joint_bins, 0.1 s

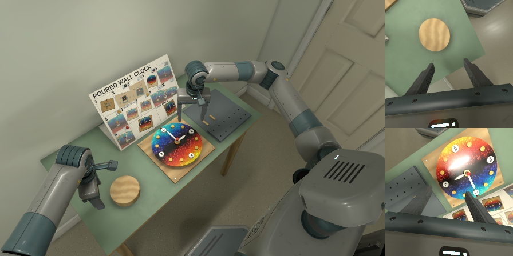R joints 87 39 -77 104 -90 101 -75, 599 -197 155, 0 0 -100, 64 77 0, 90. L joints 105 49 -103 106 -81 86 -60, 586 286 155, 0 0 -100, -90 44 0, 80. Torso joints 654. Base. Camera 198 318 980, 35 -47 -81, -73 -68 8

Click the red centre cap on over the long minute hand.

done
